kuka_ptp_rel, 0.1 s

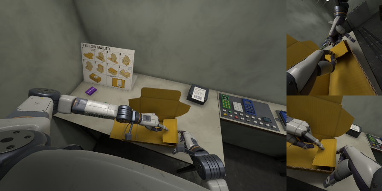R joints -26 15 -19 134 4 -62 36, 341 -93 914, 3 38 -92, 100 -6 1, 71, tips 15 -12 123, 15 104 124, 6 44 75, -10 40 66, -21 39 60. L joints 47 50 -93 116 41 -15 7, 374 30 909, 11 -33 -94, -29 89 -34, 0, tips 32 -78 95, 29 -110 122, 5 -40 64, -10 -38 58, -22 -38 54. Torso joints 829. Head 18 52. Camera 121 23 1533, 58 19 -79, 31 -95 0

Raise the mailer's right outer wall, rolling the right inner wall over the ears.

R: PTP_REL {A1 0.18, A2 -0.39, A3 -1.35, A4 -0.09, A5 -3.17, A6 -0.32, A7 2.59}
R: GRIP(70.9)
L: PTP_REL {A1 0.04, A2 0.02, A3 0.03, A4 0.08, A5 0.02, A6 -0.07, A7 0.03}
